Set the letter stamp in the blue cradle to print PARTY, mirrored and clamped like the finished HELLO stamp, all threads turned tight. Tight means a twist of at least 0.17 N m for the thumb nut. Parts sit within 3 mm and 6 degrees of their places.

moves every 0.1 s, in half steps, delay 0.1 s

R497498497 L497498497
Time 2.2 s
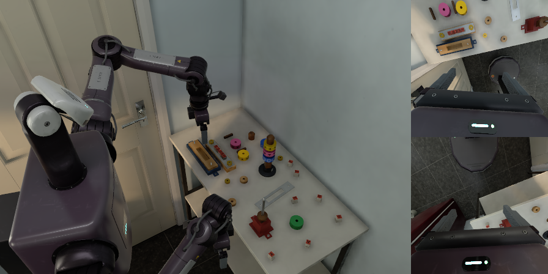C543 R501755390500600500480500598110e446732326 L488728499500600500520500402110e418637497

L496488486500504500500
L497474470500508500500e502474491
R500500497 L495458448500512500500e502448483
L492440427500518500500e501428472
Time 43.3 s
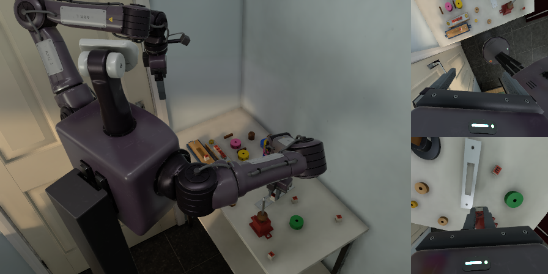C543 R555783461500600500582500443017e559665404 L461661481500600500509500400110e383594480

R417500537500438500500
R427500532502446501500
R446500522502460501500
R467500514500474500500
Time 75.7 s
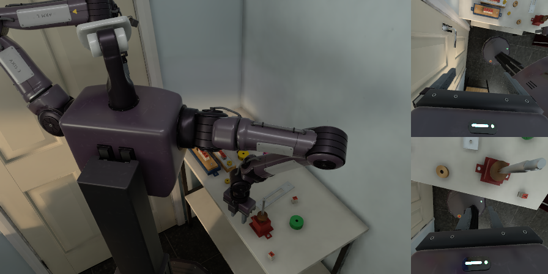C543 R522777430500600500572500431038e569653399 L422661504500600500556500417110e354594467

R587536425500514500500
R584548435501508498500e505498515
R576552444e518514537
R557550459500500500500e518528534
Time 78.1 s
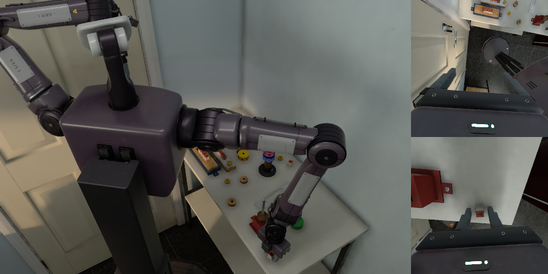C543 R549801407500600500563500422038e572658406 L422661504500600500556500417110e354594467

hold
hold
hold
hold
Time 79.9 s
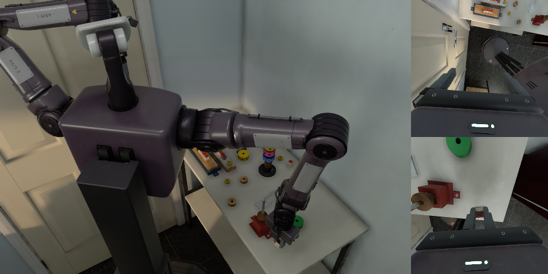C543 R558786413500600500565500424017e568642398 L422661504500600500556500417110e354594467

R587490579500488500500
R547490589500480500500
R501490596501474498500
R455492597500472497500
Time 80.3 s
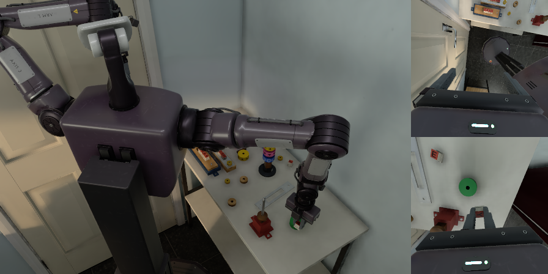C543 R575784431499600500573501431017e569645400 L423661504500600500556500417110e354594467

R425496591498470499500
R412498588500468500500
R408500584502470501500
R401502573500472500500
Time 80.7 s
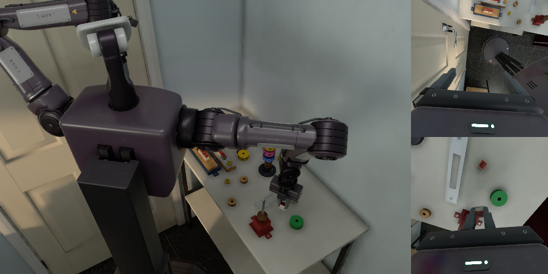C543 R562783452500600500586500450017e572654407 L422661504500600500556500417110e354594466

R395502559500474500500
R395500538501480498500
R399502518500486500500
R421502508502490501500e497534537
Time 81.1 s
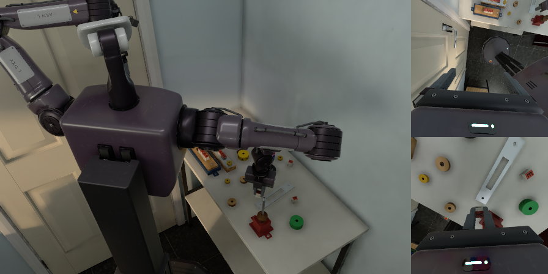C543 R540783465500600500594500467017e573667417 L422661504500600500556500417110e354594466

R449500503502494501500
R473498500
hold
hold
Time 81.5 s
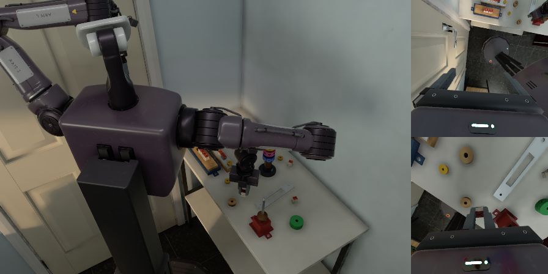C543 R528784466500600500596501472017e573672422 L422661504500600500556500417110e354594467

hold
B500500501
R498500499 B503502511
B508506529
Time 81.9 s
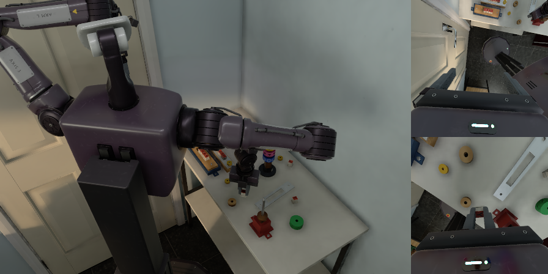C543 R528784466499600500596501472017e573672422 L422661504500600500556500417110e354594466

B512510545
B514511552
B513511549
B510508537
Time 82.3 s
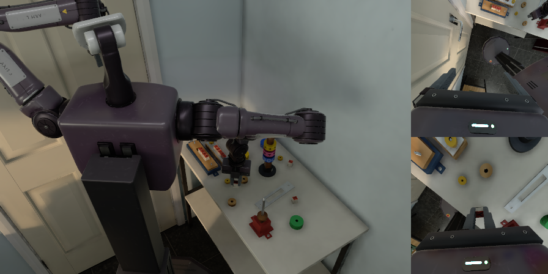C543 R519784482499600500599501484017e568672444 L409661507500600500565500424110e346594461

R502498491501500498500 B505504518
hold
hold
R505500497
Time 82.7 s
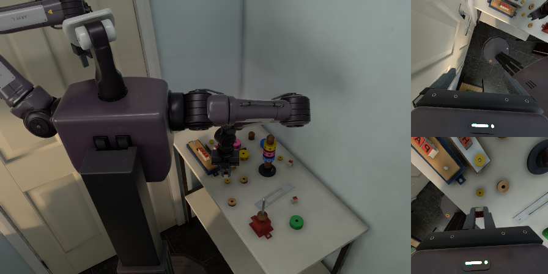C543 R512784490500600500600500491017e565672455 L401661507500600500570500429110e341594457

hold
hold
hold
hold
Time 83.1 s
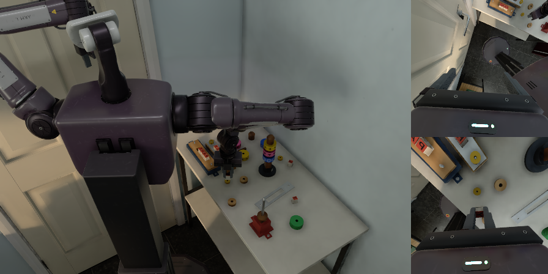C543 R513784490500600500600500491017e565672455 L402661507500600500570500429110e342594457

hold
hold
R493490508500496500500
R482482527500492500500
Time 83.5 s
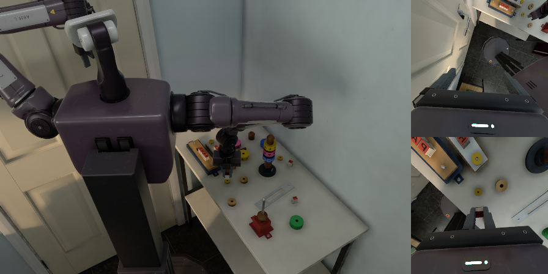C543 R512784490500600500600500491017e565672455 L402661507500600500570500429110e342594457

R465486555500484500500
R453494575500476500500
R446496586500470500500
R444498589501470498500
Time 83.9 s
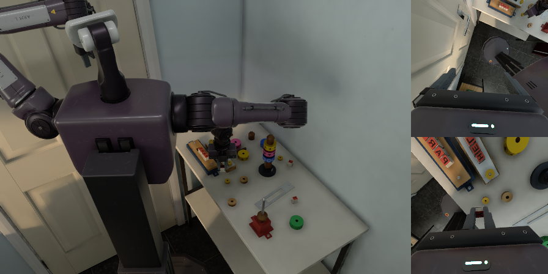C543 R506781501499600500600501503017e561678464 L402661507500600500570500429110e342594457

R444500589501470498500
R444500589500470500500
R445506587500470500500
R446514586501472498500
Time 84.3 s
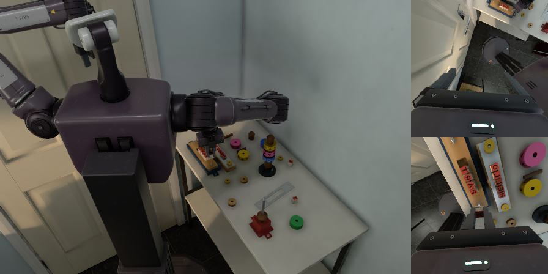C543 R494782521500600500597500526017e550687481 L402661507500600500570500429110e342594457

R451518577501474498500
R459520565502478501500
R470516546502484501500
R481510528502490501500
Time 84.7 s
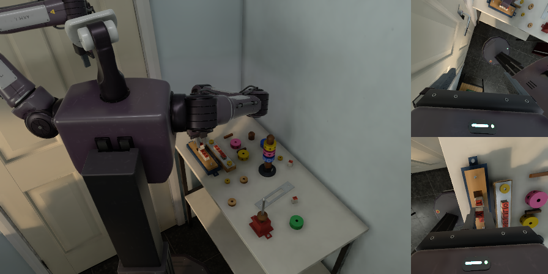C543 R483786539500600500590500545017e536691494 L401661508500600500570500429110e342594457

R492502512
R499500502
hold
hold
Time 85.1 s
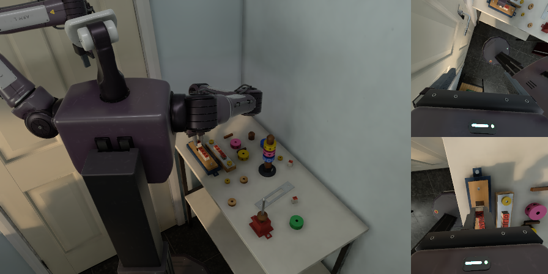C543 R481787543499600500587500549017e533691497 L401661507500600500570500429110e341594457

hold
R500500500
R500502503
R499506502
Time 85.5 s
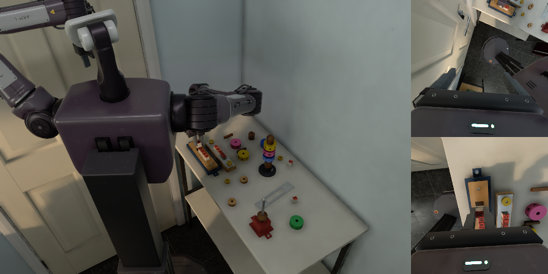C543 R481788543499600500587500548017e532691497 L401661507500600500570500429110e342594457

R500508500
R500510497
R500510497
R501510498
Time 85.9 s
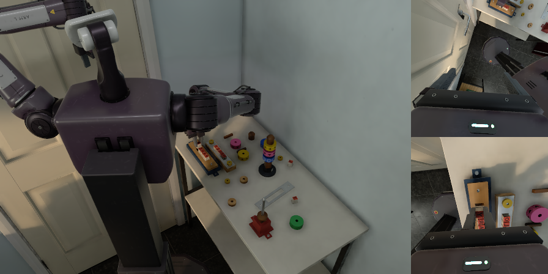C543 R481790544499600500587501548017e531692497 L401661507500600500570500429110e341594457

R501510498
R498510499
R498510499
R500508497
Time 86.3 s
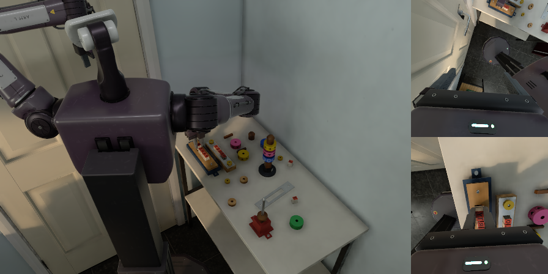C543 R481793544499600500587500548017e530693497 L401661507500600500570500429110e341594457

R500508497
R500510497
R500510497
R500506497
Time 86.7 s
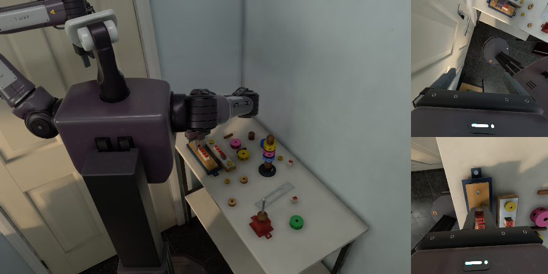C543 R481795544499600500587501548017e530694497 L401661507500600500570500429110e341594457

hold
hold
R500502497500498500517
hold
hold
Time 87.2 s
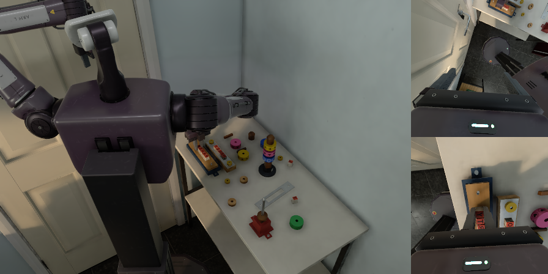C543 R481795544499600500587500549017e529694497 L401661507500600500570500429110e342594457

hold
hold
hold
R503488497500502500528
R505468494500504500500
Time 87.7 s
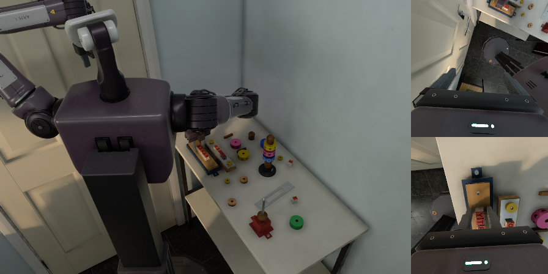C543 R481796544499600500587500549034e529695497 L401661507500600500570500429110e342594457

R517460480501510498500
R541470453500524500500e552480471
R565482429500536500500
R577486418500542500500
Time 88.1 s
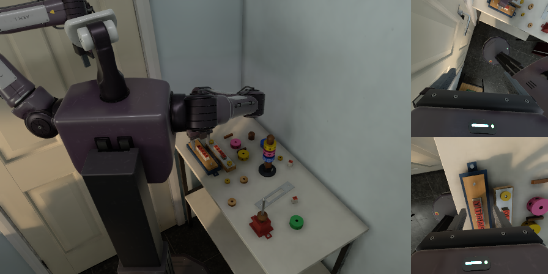C543 R487789537500600501593500537062e541690490 L401661507500600499570500429110e341594457

R581490414500544500500
R581490414500546500500
R578488414499546502500
R578486414499544502500
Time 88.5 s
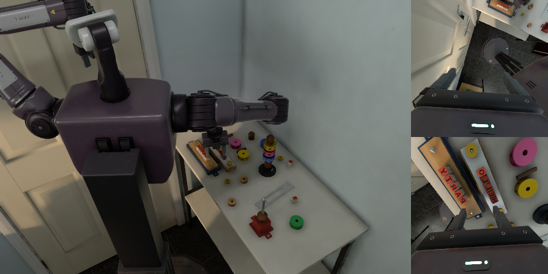C543 R505786518500600501600500503062e557683471 L402661507500600500570500429110e342594457

R577482416500544500500
R577478416500544500500
R576474413500544500500
R575472414498544499500
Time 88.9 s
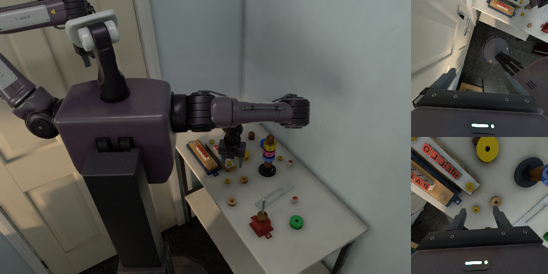C543 R521783502500600501596500473062e564672457 L402661507500600499570500429110e342594457

R578476417498544499500
R583484421500544500500
R588500433500544500500
R593526454500540500500
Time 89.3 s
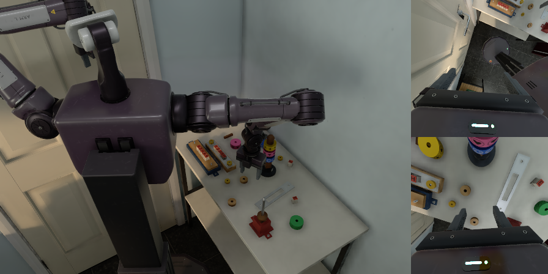C543 R538778484500600500582500442062e567654440 L402661507500600500570500429110e342594457

R593546475500534500500
R583554490500526500500
R559552496500518500500
R531544498500510500500
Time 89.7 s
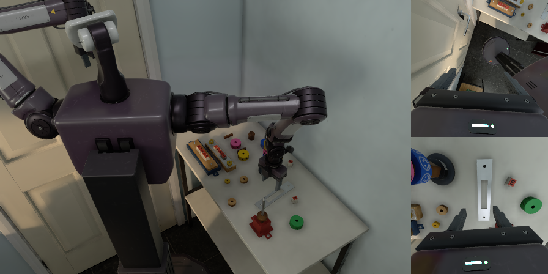C543 R559787477500600500563500423062e567653439 L402661507500600500570500429110e342594457

R510530498501504498500
R500512497
hold
hold
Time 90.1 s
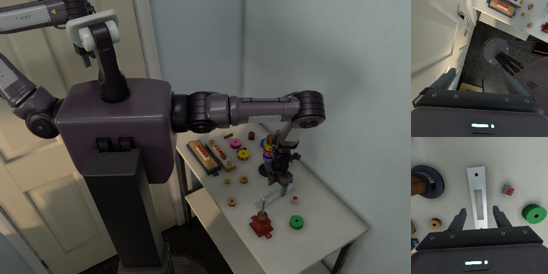C543 R563794477500600501560500420062e567658442 L402661507500600500570500429110e341594457

hold
R498510499
R496522499
R494530498
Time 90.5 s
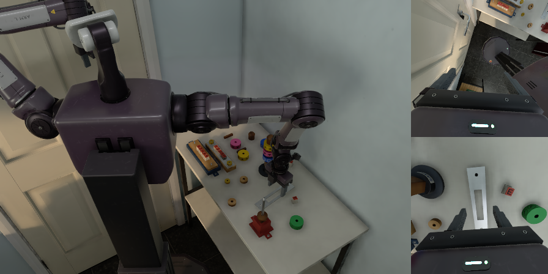C543 R563795477500600501560500420062e567658442 L402661507500600500570500429110e342594457

R497532497
R497526497
R497518497
R498508499
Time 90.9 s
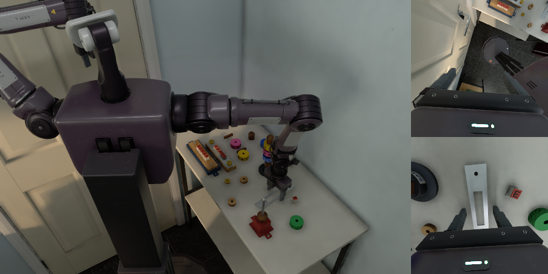C543 R563802477500600500560500420062e567664445 L402661507500600500570500429110e342594457

hold
hold
R498498499500500500460
R498498499500500500460
R498498499500500500460
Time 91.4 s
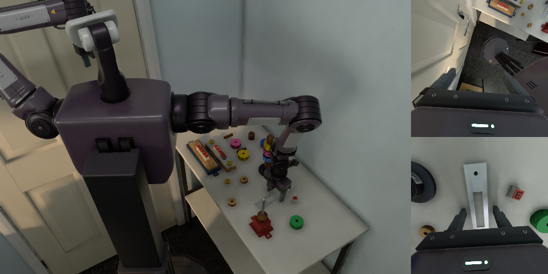C543 R563803477500600500560500420059e567665446 L402661507500600500570500429110e342594457

R498498499500500500460
R498498499500500500460
R498498499500500500490
R498498499500500500490
R498498499500500500490
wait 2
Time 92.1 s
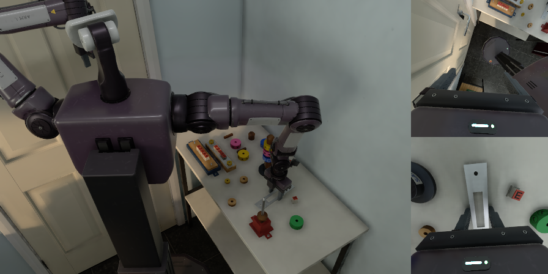C543 R563803477500600500560500420041e567665446 L402661507500600500570500429110e342594457

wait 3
R497474497
R494446498
R479430497500494500500
R453428496500484500500
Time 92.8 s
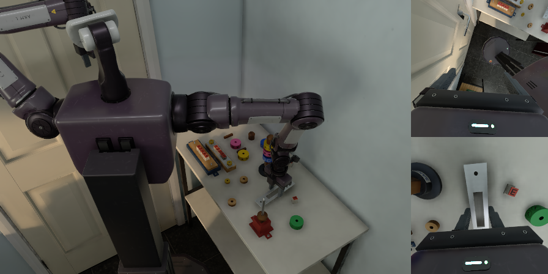C543 R561794477500600500561500421041e567657442 L402661507500600500570500429110e342594457

R421444500500472500500
R396468510500462500500
R387484534500454500500
R393492558500450500500
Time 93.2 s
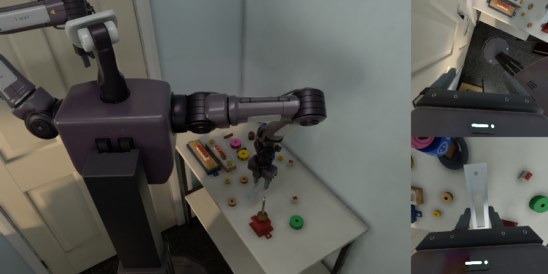C543 R540785480500600501581500441041e567657442 L401661507500600500570500429110e342594457

R403498572500448500500
R406498577500448500500e489574565
R407498578500448500500e478572579
R407498578500448500500
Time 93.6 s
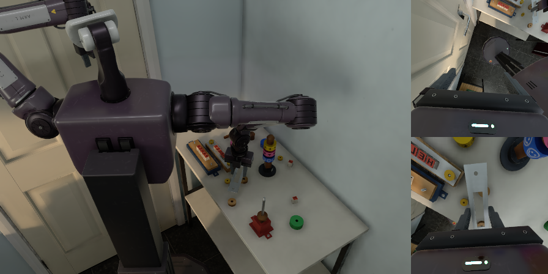C543 R522785495500600500596500472041e566668451 L402661507500600500570500429110e342594458

R407498578500450500500
R407498578501450498500
R410500581501448498500
R413504584500450500500
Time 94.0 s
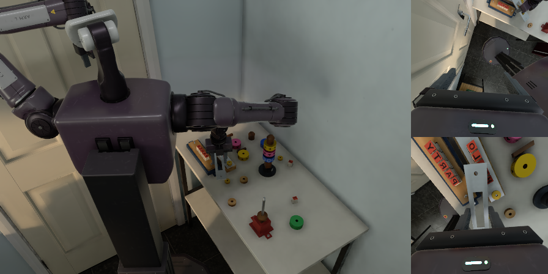C543 R502785513500600500599500512041e557683470 L402661507500600500570500429110e342594457

R426510581500456500500
R443516575502460501500
R460514558502470501500
R476508537502482501500
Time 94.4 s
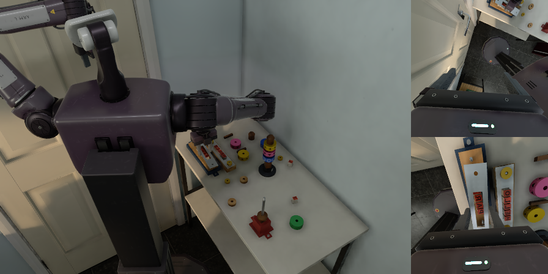C543 R487789531500600500590500544041e543691488 L401661508500600500570500429110e342594457

R488504516500492500500
hold
hold
hold
